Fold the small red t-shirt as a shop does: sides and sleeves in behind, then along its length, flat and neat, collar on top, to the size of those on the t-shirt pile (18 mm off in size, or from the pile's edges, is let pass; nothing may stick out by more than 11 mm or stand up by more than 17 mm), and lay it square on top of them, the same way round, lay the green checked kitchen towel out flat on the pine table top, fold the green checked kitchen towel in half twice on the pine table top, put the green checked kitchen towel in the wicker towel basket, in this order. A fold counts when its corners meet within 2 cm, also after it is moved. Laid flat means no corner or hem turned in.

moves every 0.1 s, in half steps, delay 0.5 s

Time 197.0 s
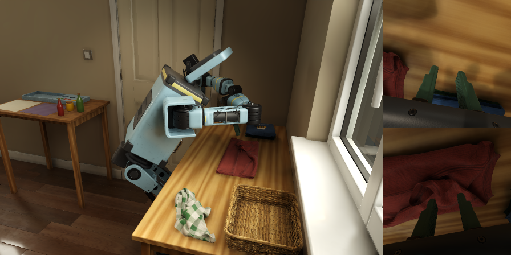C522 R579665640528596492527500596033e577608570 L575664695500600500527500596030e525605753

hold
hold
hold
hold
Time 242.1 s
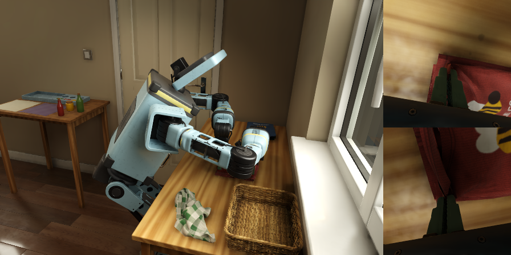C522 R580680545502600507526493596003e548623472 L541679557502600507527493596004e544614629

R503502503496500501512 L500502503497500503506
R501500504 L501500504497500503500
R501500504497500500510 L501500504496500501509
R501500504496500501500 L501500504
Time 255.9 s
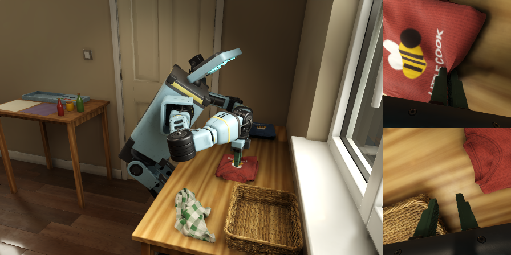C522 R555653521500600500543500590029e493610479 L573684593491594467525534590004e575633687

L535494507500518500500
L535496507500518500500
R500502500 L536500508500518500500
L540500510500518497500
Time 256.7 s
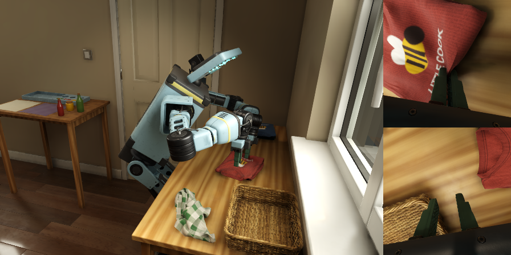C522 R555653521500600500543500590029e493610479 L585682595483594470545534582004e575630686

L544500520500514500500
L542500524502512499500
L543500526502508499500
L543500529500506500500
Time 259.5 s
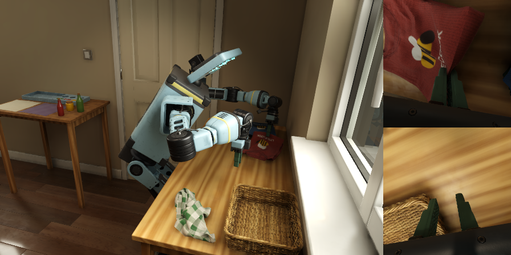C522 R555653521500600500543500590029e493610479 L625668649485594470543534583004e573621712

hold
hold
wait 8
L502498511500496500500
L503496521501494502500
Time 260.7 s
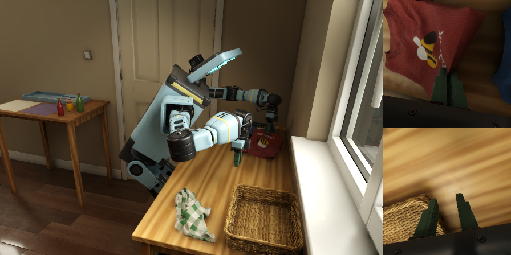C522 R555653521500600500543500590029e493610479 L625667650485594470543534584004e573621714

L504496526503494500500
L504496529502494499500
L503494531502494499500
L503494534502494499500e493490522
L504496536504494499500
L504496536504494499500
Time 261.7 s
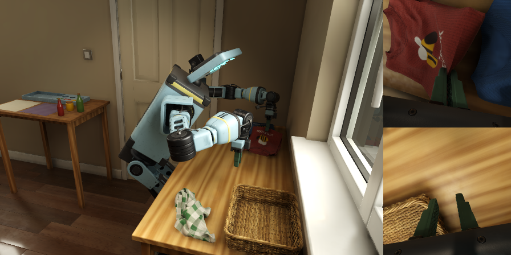C522 R555653521500600500543500590029e493610479 L626666662488595471536531588004e570619721

L506494540504494499500
L507496542503494500500
L505498543503494500500
L505500543504494499500e490488519
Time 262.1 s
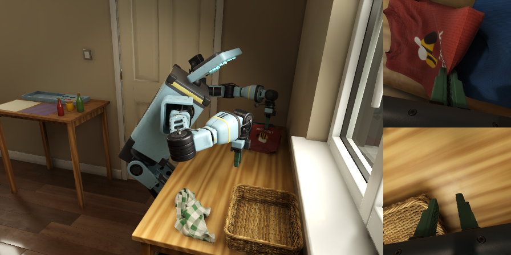C522 R555653521500600500543500590029e493610479 L627664671491596473532529590004e568619726

L504500541504496499500e489492518
L504498539504496499500e492494515
L504500536
L504500536503496500500
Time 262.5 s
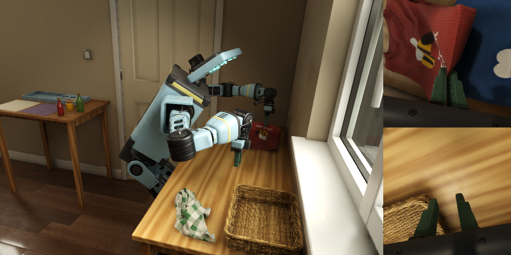C522 R555653521500600500543500590029e493610479 L628664679492596474529527592004e566618730

L504500536504496499500
L504500536
L505500533502498499500
L504500529502496499500
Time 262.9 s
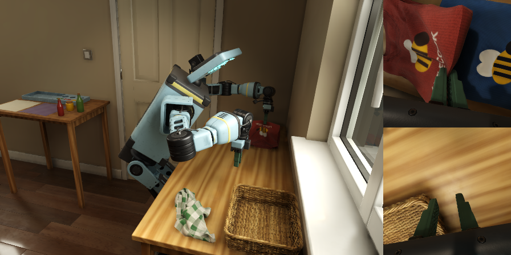C522 R555653521500600500543500590029e493611479 L629664688493597477526524593004e564616733

L504500526
L504500523503498500500
L502500514
hold
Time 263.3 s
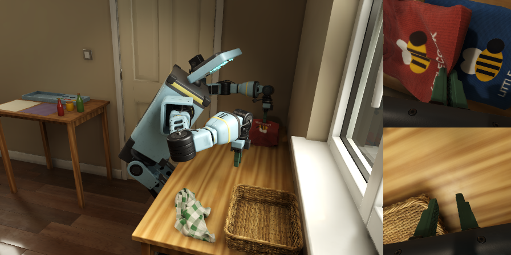C522 R555653521500600500543500590029e494610479 L630664696495598479524522595004e562616736

hold
L500500500
hold
hold
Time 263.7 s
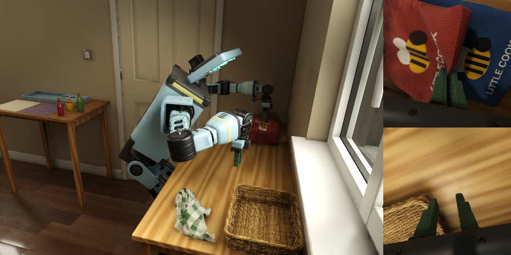C522 R555653521500600500543500590029e494610479 L631664700495598480523521595004e562616737

hold
L497494503500498500500
L494486508500496500500
L489482512500496500500
L488480510500496500500
L489480512500496500500
L493482514500494500500
L496488514
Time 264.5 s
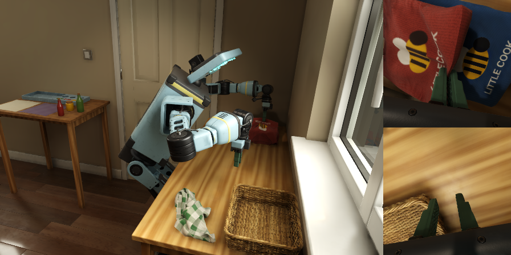C522 R555653521500600500543500590029e494610479 L630662701495598480521521595004e561616738

L496490514503496500500
L499492514503496500500
L500492516503496500500
L502492517503496500500
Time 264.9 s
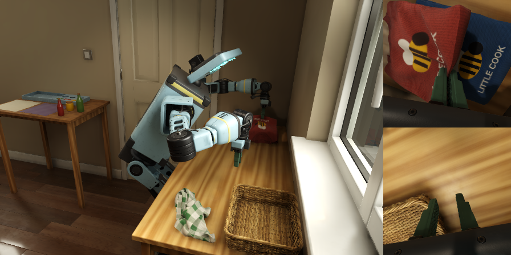C522 R555653521500600500543500590029e494610479 L628659703496598479519521596004e559614741

L500494516503496500500
L500494513503496500500
L501496510
L501498507502498499500
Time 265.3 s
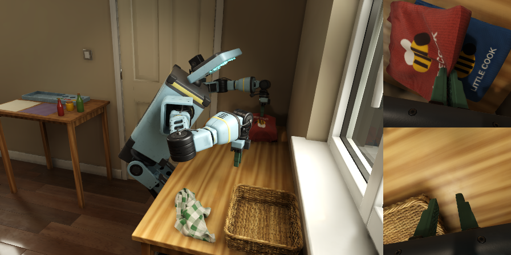C522 R555653521500600500543500590029e494610479 L628657706497598480516520597004e558613742

hold
hold
hold
hold
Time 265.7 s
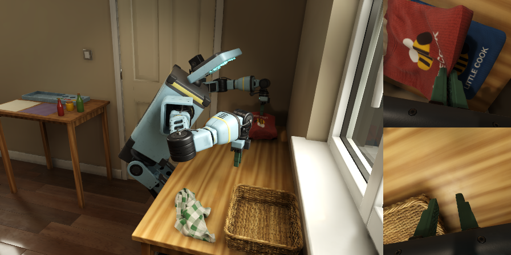C522 R555653521500600500543500590029e494610479 L628655710497598482513518598004e557613743

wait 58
L493498504502498499500
L485500507503496500500e488492513
L482500510503496500500
L485500510503496500500
L491500511
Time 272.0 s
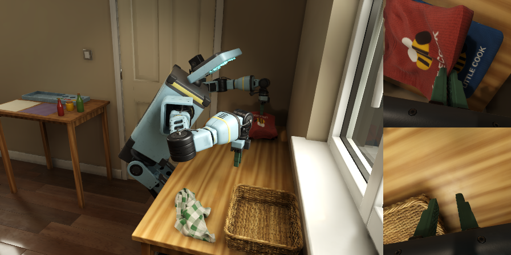C522 R555653521500600500543500590029e494610479 L628655710498598483513518598004e557613743

L497500508503498500500
L499500508
L502500511503498500500
L503500513503498500500
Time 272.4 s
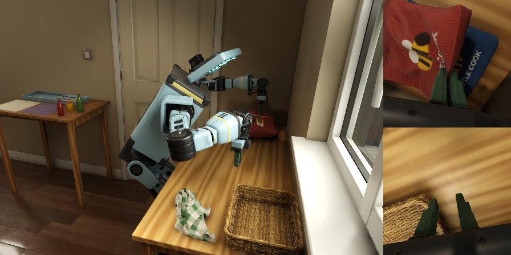C522 R555653521500600500543500590029e493610479 L624655712499599485510515598004e554612746

L503502513503498500500
L503502513
L502502511502500499500
L502506511
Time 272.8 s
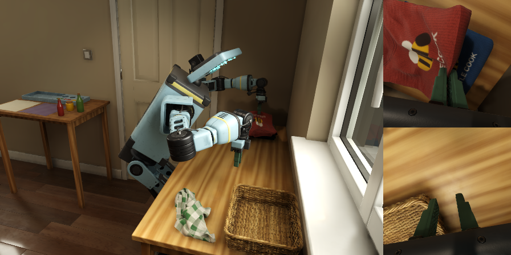C522 R555653521500600500543500590029e493610479 L624655714499599487508514599004e553612747

L505510512
L508516512500502500500
L509520511500504500500
L510524512
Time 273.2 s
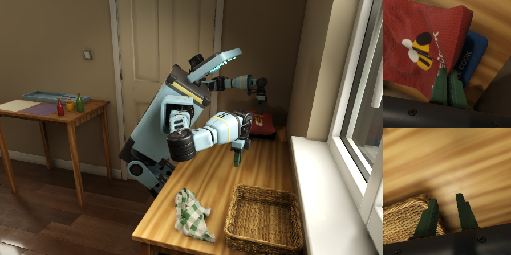C522 R555653521500600500543500590029e493610479 L625656717499599488508512599004e553612747

L510526512502504499500
L511524509502504499500
L509522508500504500500
L508520506500504500500
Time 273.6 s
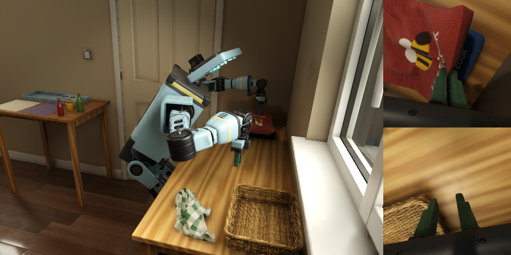C522 R555653521500600500543500590029e493610479 L626659719499599488510513599004e553613747

L510520505500504500500
L510518505500504500500
L510518505
L510516505502504499500
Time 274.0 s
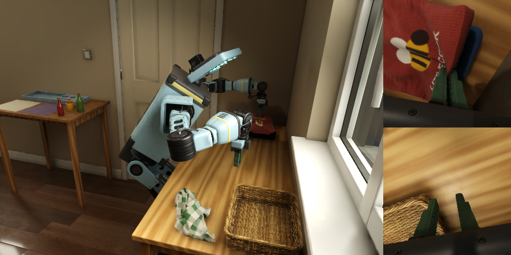C522 R555653521500600500543500590029e493610479 L628664722499599488513512598004e555615745

L510516505
L508516503500504500500
L508514503500504500500
L507512502
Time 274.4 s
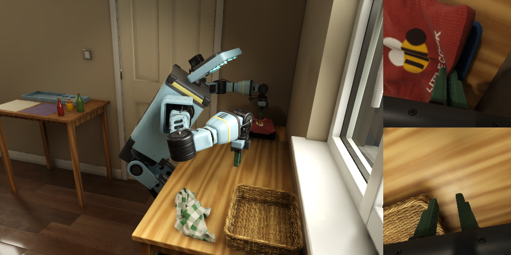C522 R555653521500600500543500590029e493610479 L630668723498599488515513598004e556617744

L507510502500502500500
L504506502
hold
hold
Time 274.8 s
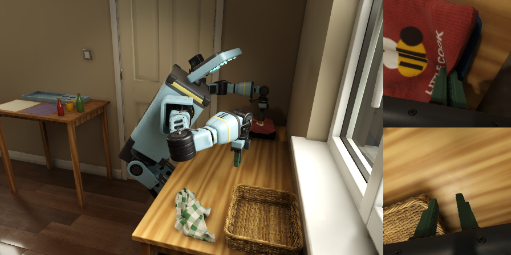C522 R555653521500600500543500590029e493610479 L632672724498599488519512597004e558618742

hold
hold
hold
hold
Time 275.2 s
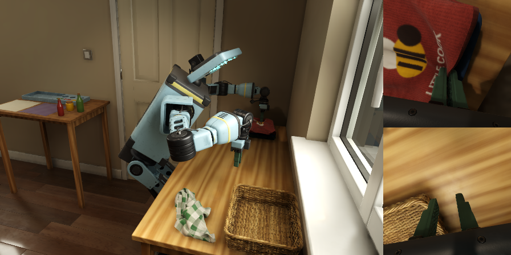C522 R555653521500600500543500590029e493610479 L633673724498599488519513597004e558619741

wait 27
L501506502504502499500
L501512502507502499500
L503512500507500499500
L501512502507500499510
L500508503507500499505
L501506504507500499508
L502502506507500499500
L503502510509502498513
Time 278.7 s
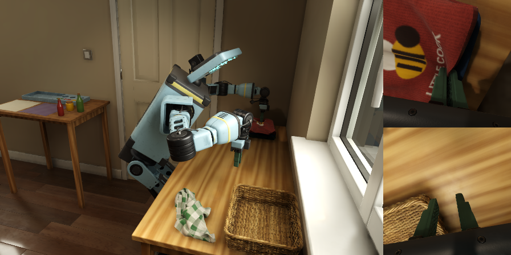C522 R555653521500600500543500590029e493610479 L633674724498600491520509597004e559619741

L503504510509502498500
L502502509507502499508e500492500
L502504509507502499500e500492500
L502504506
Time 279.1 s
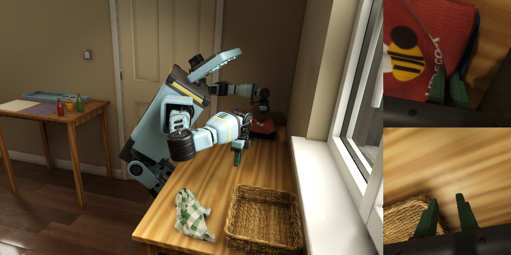C522 R555653521500600500543500590029e493610479 L634675725499600496520504598016e559619740

L501498504504500499500
L498490501506500498504
L497478500
L496466495504500499500
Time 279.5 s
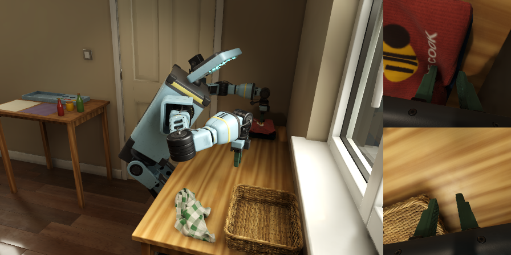C522 R555653521500600500543500590029e493610479 L634675727500600502522498598034e559617740

L493460492
L494462490503500500505
L492462488501500502500
L490462482500500503504
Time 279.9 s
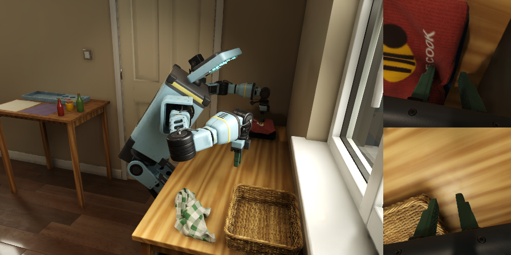C522 R555653521500600500543500590029e493610479 L634673727501600505522495597038e558616741

L488460476498500504500
L485456471498502504503
L481456466498502507500e503476495
L480454464498502510503
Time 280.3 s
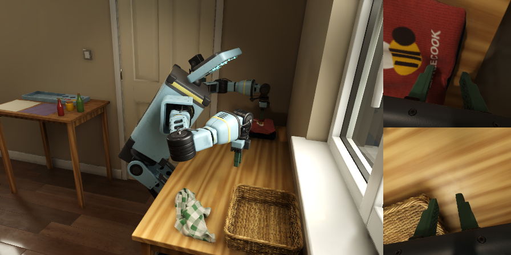C522 R555653521500600500543500590029e493610479 L633665725502600507522493597043e558613742

L480454462498502510500
L482456460499502508504
L481460463499504508500
L481464466497502508503e508474488
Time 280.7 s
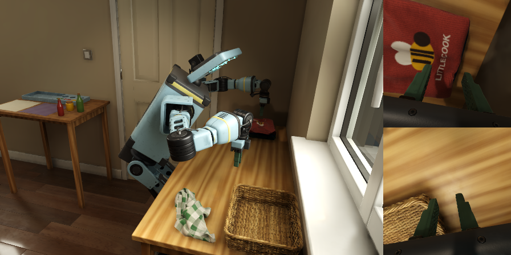C522 R555653521500600500543500590029e493610479 L629655719498600506523495597050e558609741

L485468471497502508500e505468488
Re498496501 L488474476498502507500e505470488
L492486488e500480494
Le502496499
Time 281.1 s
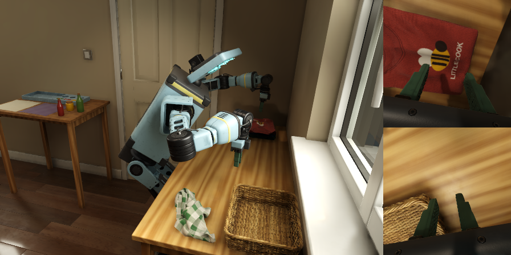C522 R555653521500600500543500590029e493610479 L625646711492600505525497597057e561605738

hold
L500500500500500500500
L499502498500500500507
L490504501499500496500
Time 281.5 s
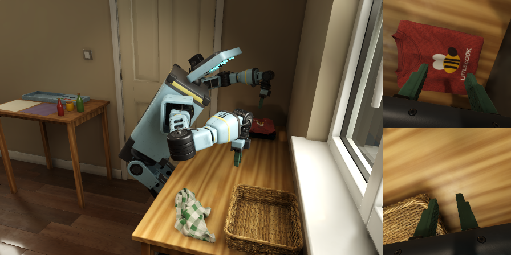C522 R555653521500600500543500590029e493610479 L622639705487599504527500596060e561599736

L480510501499500493507
L469516503498500491500
L466518503497500490506
L461520504497500490500
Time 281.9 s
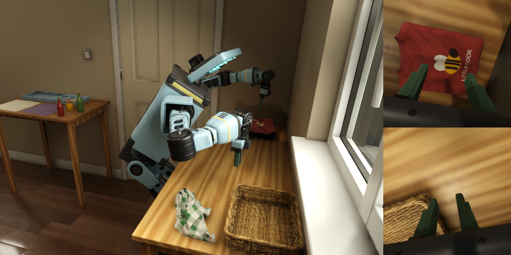C522 R555653521500600500543500590029e493610479 L622639705487599504527500596067e561599736

L457520502497500490507
L457520502497500490500
L459520504497500490507
L460520503495500491500
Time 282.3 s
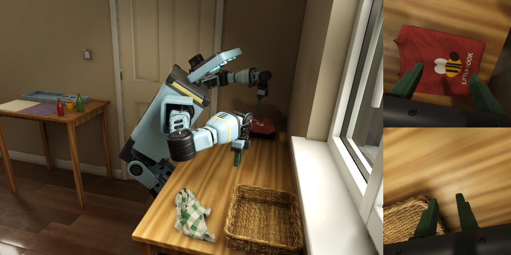C522 R555653521500600500543500590029e493610479 L617642706493600503527500596079e555601744

L464518502495500491506
L470516502497500490500
L476512502498500491500e469498522
L486506502e481496511
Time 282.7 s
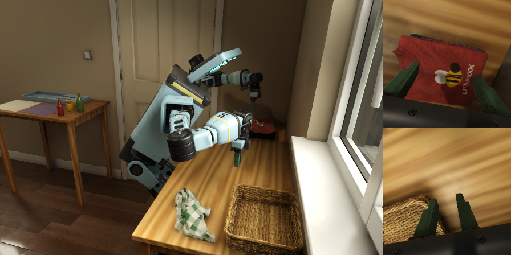C522 R555653521500600500543500590029e493610479 L608646706501600500527499596093e546605753

hold
hold
hold
L507502502498490501497
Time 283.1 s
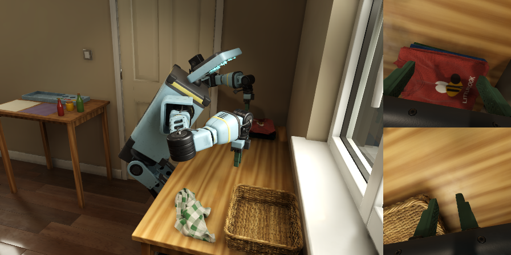C522 R555653521500600500543500590029e493610479 L600650707509600498527500596100e538606759

L514504504500478503495
L520504504501472504500
L522504505501470504497
L525506505500470506500
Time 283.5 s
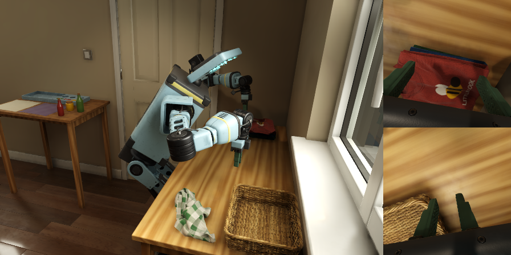C522 R555653521500600500543500590029e493610479 L599650707510599497527500596100e537606759

L526506506500468506497
L529506506500468506500
L529506506500468503497
L529508506500466503500
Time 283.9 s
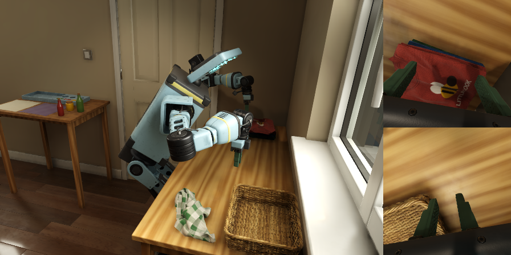C522 R555653521500600500543500590029e493610479 L602651708508600499510500599092e541606757

L528508508500466503497
L528508508500468503500e518492484
L528508508500468503497e520492483
L526506506500470503500
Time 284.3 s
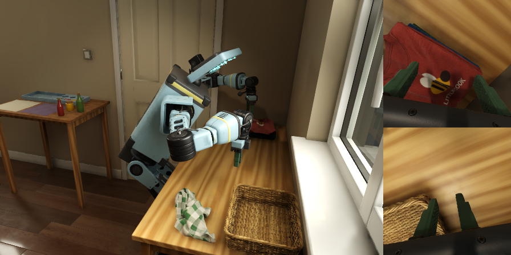C522 R555653521500600500543500590029e493610479 L609653709503600500482501598086e546607754

L522508507501470502500
L522506507500470500500
L522508510500470500497
L522510510502468499500
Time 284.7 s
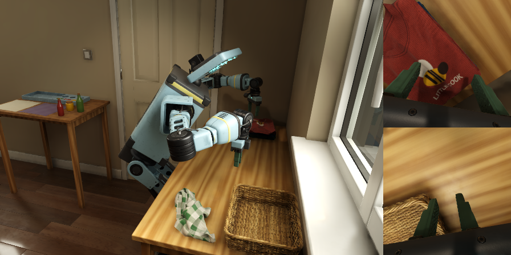C522 R555653521500600500543500590029e493610479 L616654711501600500458500591080e550606750

L522510510502464499500
L522510510499462498500
L522510510499464498496
L520512511500464500500
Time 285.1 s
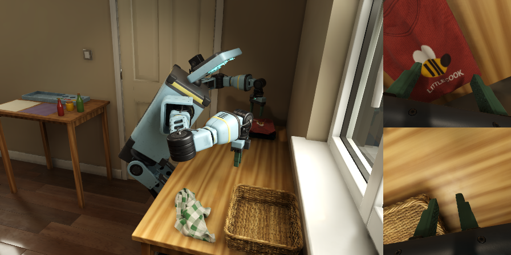C522 R555653521500600500543500590029e493610479 L621656713499600500438500578077e553607747

L519512513500464500500
L518514511500466500500
L516514510502470499497e506498492
L515514508502474499500
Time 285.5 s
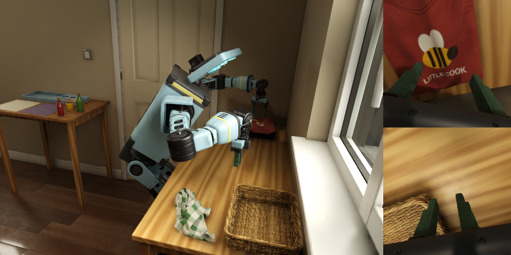C522 R555653521500600500543500590029e493610479 L625658715500600500419500558073e555608745

L511514506500478500500
L507518505500484500500
L505518503500490500500
L503524500
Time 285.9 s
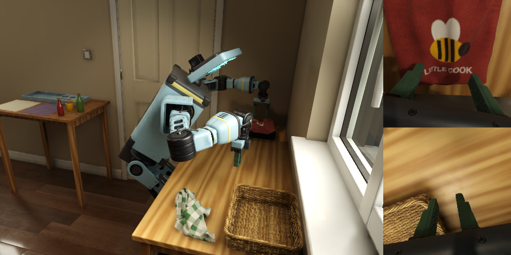C522 R555653521500600500543500590029e493610479 L629661717500600500407500537070e557609743

L500528500
L500532500
L500530500
L500526500500500500497
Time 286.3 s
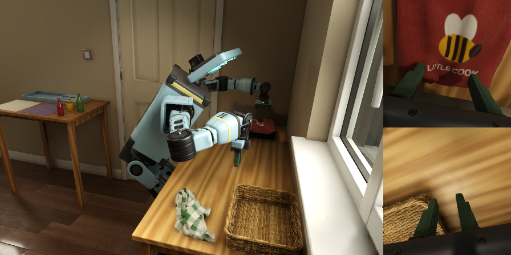C522 R555653521500600500543500590029e493610479 L631665719500600500403500523070e558610741

L498520501
L500512500
hold
L498508501
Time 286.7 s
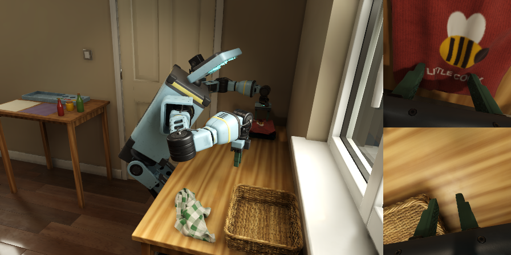C522 R555653521500600500543500590029e493610479 L632672719500600500402500522070e558613741

hold
hold
hold
hold
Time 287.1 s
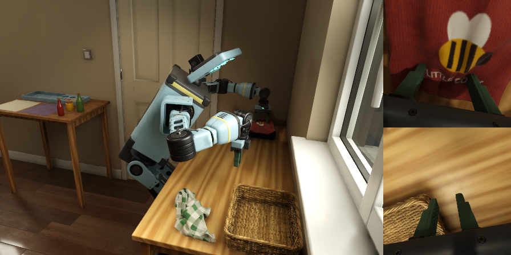C522 R555653521500600500543500590029e493610479 L632673719501600500402501522067e558614741

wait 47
L498502501
L498498501
L500498500
L500500500500500500507
hold
hold
hold
L500502500500500500506
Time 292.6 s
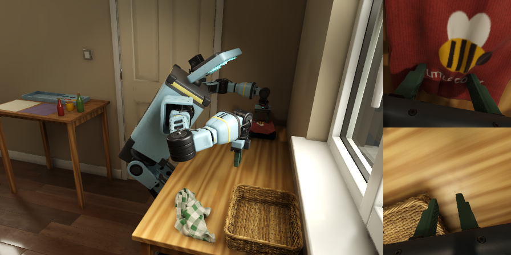C522 R555653521500600500543500590029e493610479 L631673719500600500402500522067e558614741

hold
L500500500500500500507
hold
L501502502500500500506
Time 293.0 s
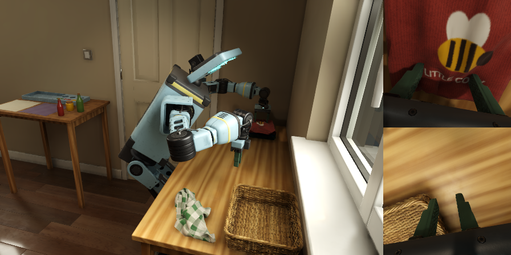C522 R555653521500600500543500590029e493610479 L631673719500600500402500522074e558614742

L501502502
L500502500500500500506
hold
L500502500501500502507
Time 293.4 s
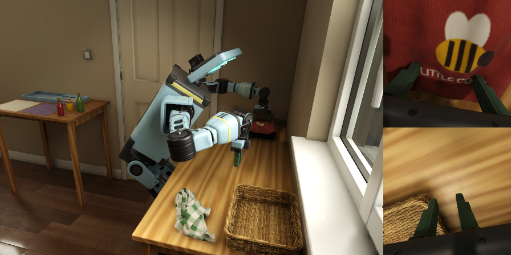C522 R555653521500600500543500590029e493610479 L631673719501600500402501522086e558614742

hold
hold
hold
hold
